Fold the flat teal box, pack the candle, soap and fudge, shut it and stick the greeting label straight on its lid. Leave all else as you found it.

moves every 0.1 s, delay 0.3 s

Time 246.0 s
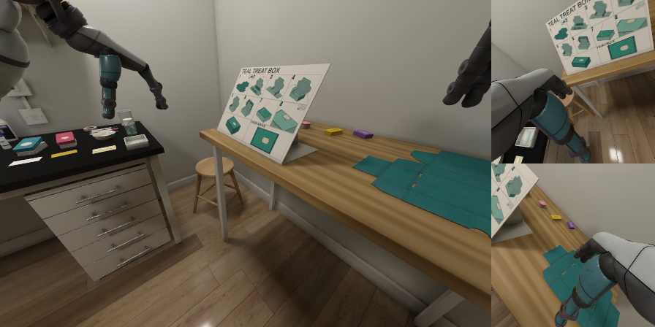C528 R583504307500600500549500587119t521486652i530630654m506630655e645498211 L429516364500600499451500413119t521514652i530370654m506370654e343537298 E529529

hold
R500499500 L500499500
R500495499e500502504 L500496500e499496499
R500491499e500502507 L499491499e498490498
R500487499e499499508 L499486499e498485497
R499483499e498494506 L500483499e498480496
R499479499e497489505 L500480499e497476494
R499477500e496485503 L500477499e496471492
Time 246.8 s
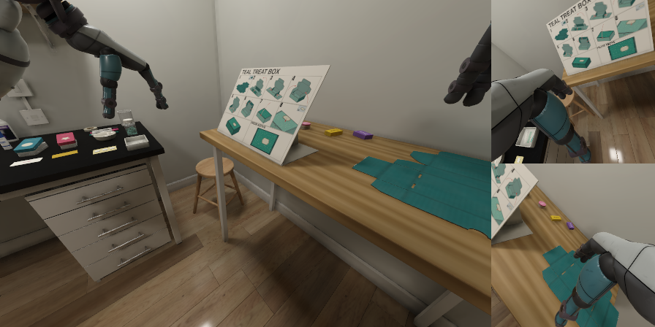C528 R584504307500600501549500587119t521486652i530630654m506630655e645502214 L429517365500600499451500413119t521514652i530370654m506370654e343537298 E529529

R499473500e496485504 L499472499e495466493
R500472499e495484505 L500471499e496464492
R500473500501500500500e496482502 L500473500501500499500e495468493
R500476500e496481499 L500477500e496470492
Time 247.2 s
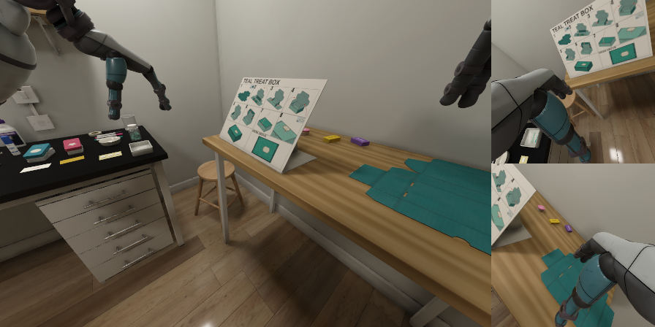C528 R585504309500600501549500587119t521486652i530630654m506630655e645505218 L431517367500600499451500413119t521514652i530370654m506370654e343533298 E529529

R499476500e496480499 L500478501e496470493
R500478500e496481500 L500479501e497470493
R500477500e496481500 L500478501e497468493
R500477500e496480500 L500476500e496468493
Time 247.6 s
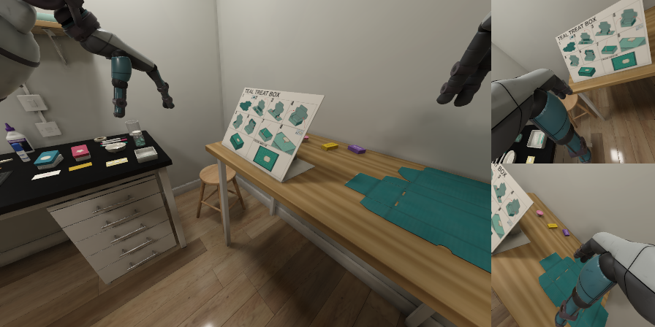C528 R587505313499600501549499587119t521486652i530630654m506630655e645509222 L432517370501600500451501413119t521514652i530370654m506370654e343531298 E529529

R500475500e496479500 L500475500e496466492
R500476500e496480499 L500477500e496466493
R500476500e496479500 L501476500e497467494
R500477501e496479500 L501476501e497468494
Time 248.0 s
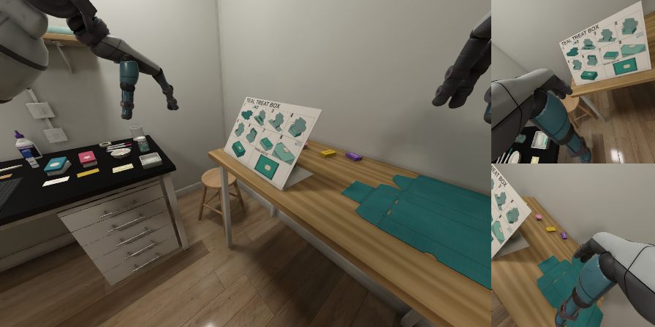C528 R588506316500600501549499587119t521486652i530630654m506630655e645512225 L434519373501600500451500413119t521514652i530370654m506370654e343528298 E529529

R500476501e496480501 L500476501e497468494
R500475501e496480501 L500475500e497467493
R500477500e497480500 L500477500e498469494
R500479500e497482500 L500479500e498472495
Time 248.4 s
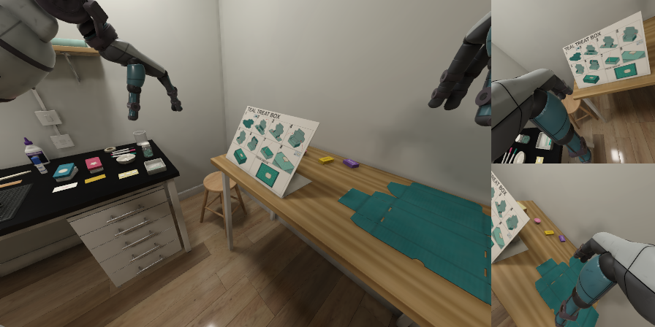C528 R590507319500600501549499587119t521486652i530630654m506630655e645515228 L436520376501600500451500413119t521514652i530370654m506370654e344525298 E529529

R501479500e497482500 L500479500e498471495
R500475500e496480502 L500475500e498467494
R500475500e496479502 L500475500e499466494
R500477500e496481502 L500477500e499470495
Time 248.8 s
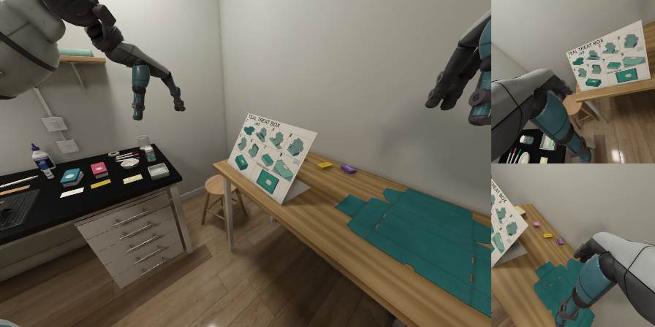C528 R592508321500600501549499587119t521486652i530630654m506630655e645518231 L437521379501600500451501413119t521514652i530370654m506370654e344524298 E529529

R500480500e497483501 L500480500e499474496
R500480501e497483501 L500480501e499474496
R500479501e497482502 L500479501e499473496
R500478500e497482502 L500477500e499470496
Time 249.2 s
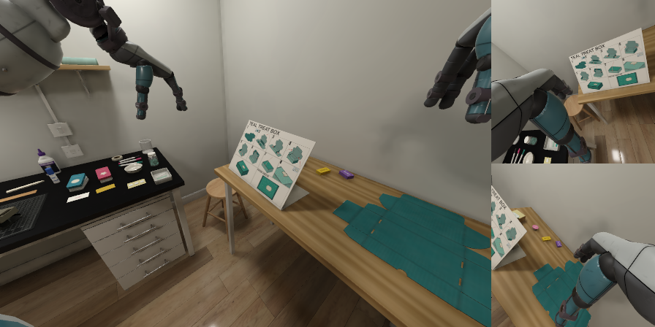C528 R593508323500600501549499587119t521486652i530630654m506630655e645520233 L438520381501600500451501413119t521514652i530370654m506370654e344520298 E529529

R500475499e496480502 L500475500e499468495
R500475499e496480502 L500476500e499467495
R500475500e496480502 L500476500500500500500e499467495
R500476501e496480502 L500476500e499467495
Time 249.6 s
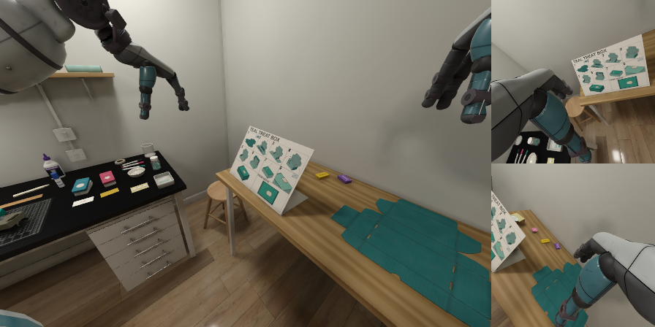C528 R594508325500600501549499587119t521486652i530630654m506630655e645522235 L439521383501600500451501413119t521514652i530370654m506370654e345518298 E529529

R500478501e496482501 L500477500e499468495
R500482501e497484500 L500481500e498471495
R501486500e497488500 L500486500e499477496
R501491500e497494502 L501490501500500500500e499483497
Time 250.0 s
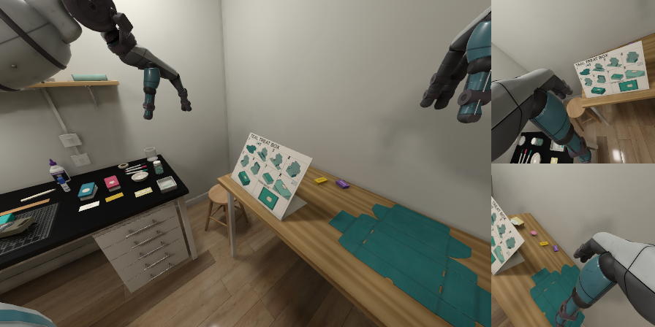C528 R595509327500600501549499587119t521486652i530630654m506630655e645523238 L441521385501600500451500413119t521514652i530370654m506370654e346513297 E529529

R501496501499500500500e497501505 L501495501e500489498
Re497503506 L501497501
R500500501
hold
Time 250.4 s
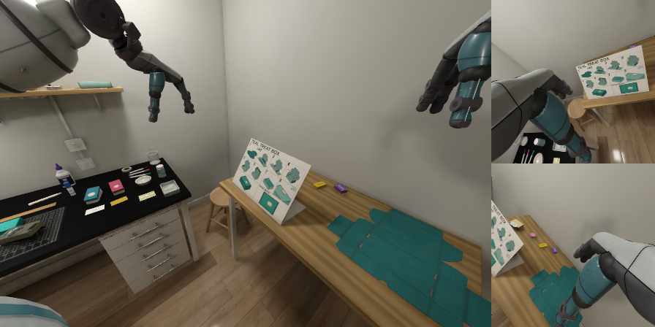C528 R597512330500600501549499587119t521486652i530630654m506630655e645529241 L442524387501600500451500413119t521514652i530370654m506370654e347514299 E529529

L499498499500500500500
hold
L500499500
E492503
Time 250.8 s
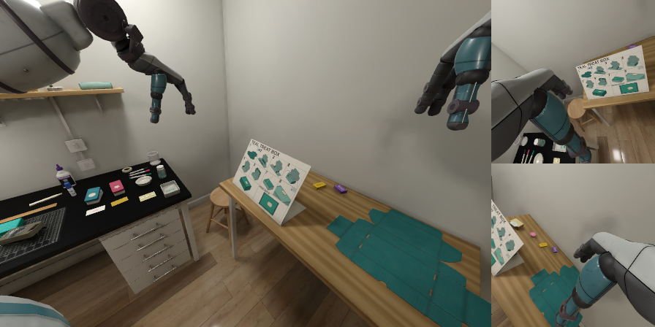C528 R597512330500600500549500587119t521486652i530630654m506630655e644530242 L442525388501600500451500413119t521514652i530370654m506370654e347514298 E529529

E470510
E437520
E402532
E374541
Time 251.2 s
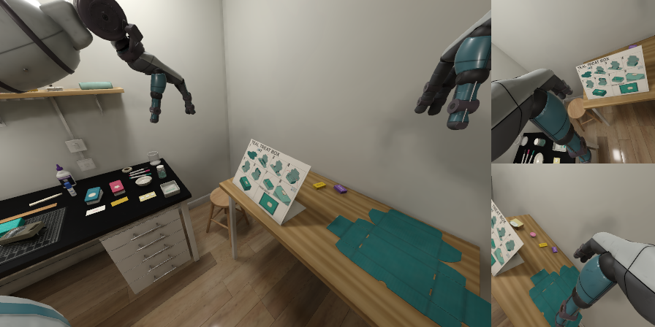C529 R594512333500600500547500588119t521486652i530630654m506630655e644530246 L438524386500600500454500411119t521514652i530370654m506370654e345513294 E528529

E360546
E362545
E379539
E411529
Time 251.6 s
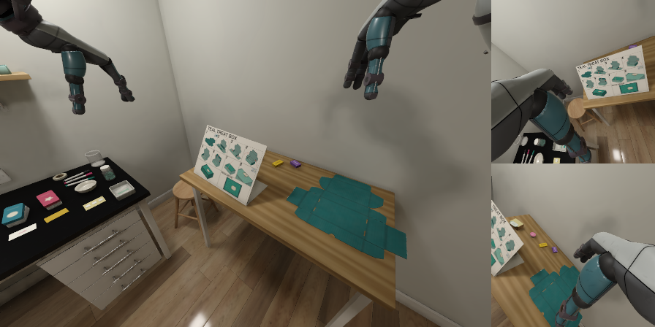C535 R549509360500600500512500599119t521486652i530630654m506630655e627527298 L385522354501600500489500401119t521514652i530370654m506370654e331511235 E507536

hold
hold
hold
hold
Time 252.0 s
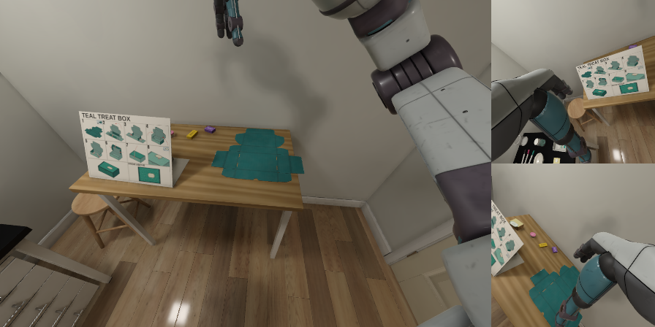C545 R479506369499600500463500593119t521486652i530630654m506630655e578523352 L338518285501600500538500407119t521514652i530370654m506370654e348507154 E478545

hold
hold
hold
hold
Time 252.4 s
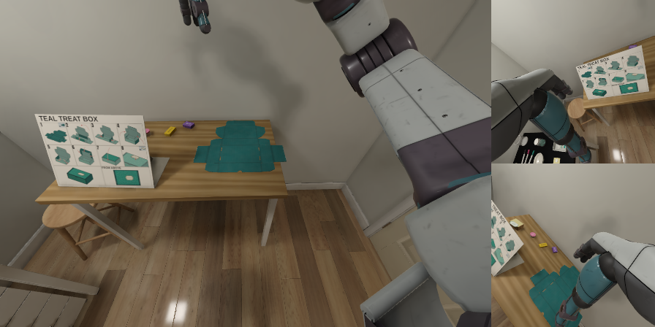C545 R475505369499600500460500592119t521486652i530630654m506630655e574523354 L336518280501600500541500409119t521514652i530370654m506370654e351507150 E476546

B500498501
B500495502
B499491503
B499488503
B499484504
B499481506
B499479507
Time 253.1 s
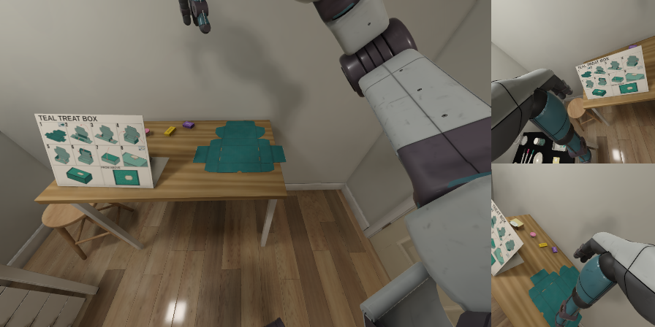C545 R475505369500600500460500592119t521486652i530630654m506630655e574523354 L336518280501600500541500409119t521514652i530370654m506370654e350507150 E476546

B499476508
B499474508
B498471509
B498469510
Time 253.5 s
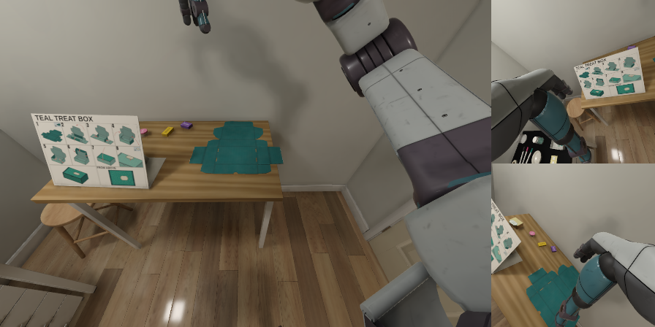C545 R475505369500600500460500592119t521486652i530630654m506630655e574523354 L336518280501600500541500409119t521514652i530370654m506370654e349507150 E476546

B498466511
B499464511
B498462511
B498461512
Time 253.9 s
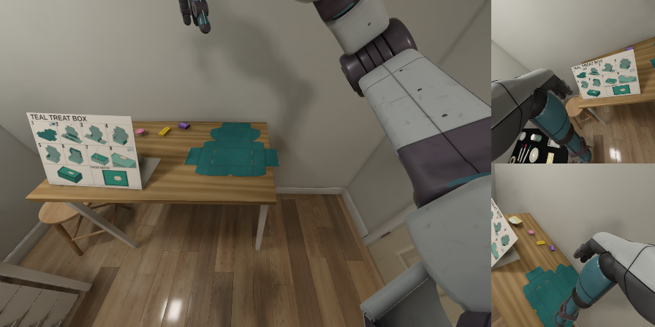C545 R475505369500600500460500592119t521486652i530630654m506630655e574523355 L336518280501600500541500409119t521514652i530370654m506370654e351507150 E476546

B498460513
B498459513
B498458513
B498457514
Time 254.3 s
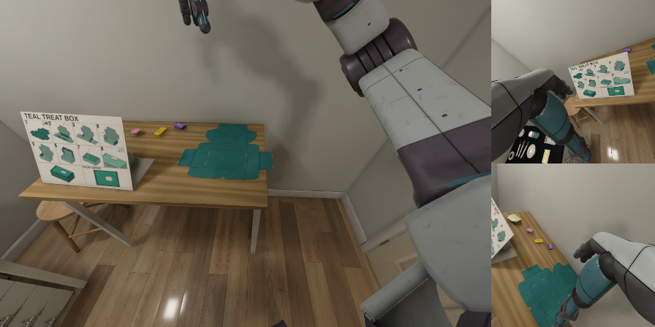C545 R475505369500600500460500592119t521486652i530630654m506630655e574523354 L336518280501600500541500409119t521514652i530370654m506370654e351507150 E476546

B498457514
B498457514
B498457513
B498458513
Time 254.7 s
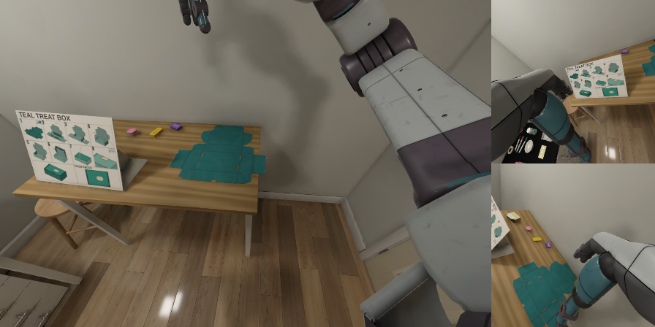C545 R475505369500600500460500592119t521486652i530630654m506630655e574523354 L336518280501600500541500409119t521514652i530370654m506370654e351507150 E476546

B498459513
B498460513
R499500500 B498461512
B498462511
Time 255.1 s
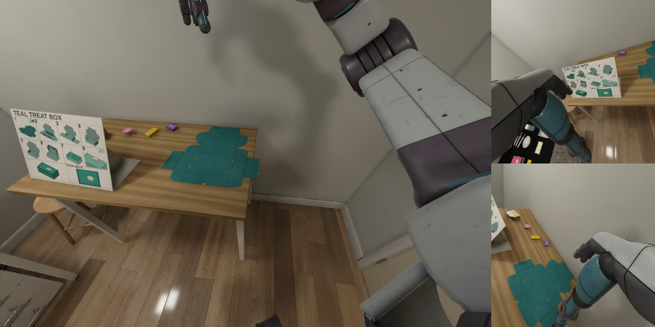C545 R475505369499600500460500592119t521486652i530630654m506630655e574523354 L336518280500600500541500409119t521514652i530370654m506370654e350507150 E476546

B498464511
B498466511
B499468510
B499470509
